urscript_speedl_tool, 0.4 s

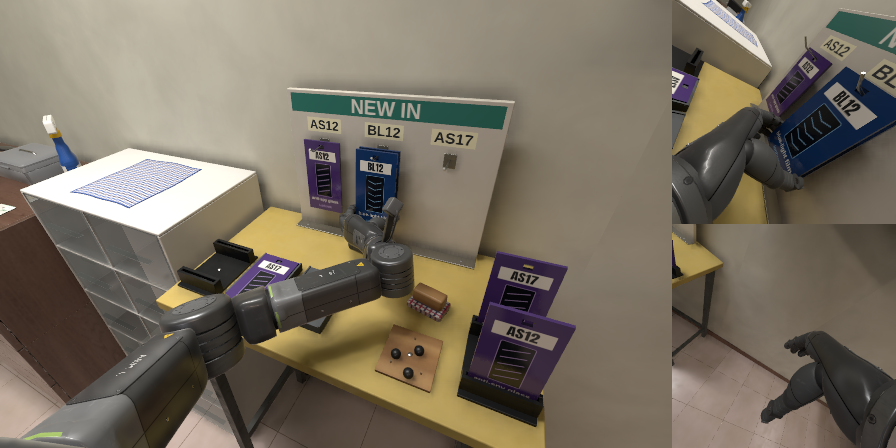R 576 245 -41, 0 100 0, 43 0 90, 96, tips 15 -12 123, 21 106 124, 4 106 125, -13 107 122, -28 104 102. L 70 399 634, 43 21 88, 90 -1 -44, 85, tips 15 1 125, 21 -98 126, 4 -98 126, -13 -99 122, -28 -95 107. Base. Head 26 29. Camera 501, -2 55 83, 100 4 0

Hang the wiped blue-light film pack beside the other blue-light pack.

speedl(in_tool([0.000, 0.000, 0.000, 0.00, 0.00, 0.00]), a=5) # right
rq_move(0) # right
set_thumb([0.000, 0.000, 0.000]) # right
set_index([0.000, 0.000, 0.000]) # right
set_middle([0.000, 0.000, 0.000]) # right
set_ring([0.000, 0.000, 0.000]) # right
set_little([0.000, 0.000, 0.000]) # right
speedl(in_tool([-0.001, 0.001, 0.013, 0.00, 0.06, 0.01]), a=5) # left
rq_move(69) # left
set_thumb([0.000, 0.000, 0.000]) # left
set_index([0.000, 0.000, 0.000]) # left
set_middle([0.000, 0.000, 0.000]) # left
set_ring([0.000, 0.000, 0.000]) # left
set_little([0.000, 0.000, 0.000]) # left
set_base([0.000, 0.000, 0.000])
set_head([0.00, 0.00])
